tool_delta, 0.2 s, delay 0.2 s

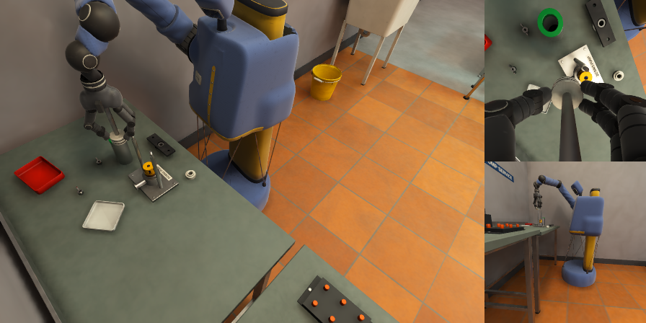R -383 639 662, 1 100 0, 97 -1 23, 40, tips 0 -31 176, 15 31 178, -15 31 178. Base. Camera 1697, 3 76 65, 100 -4 0

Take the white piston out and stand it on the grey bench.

R517411548500500500485t500522492i500483495m500482495 B500500500
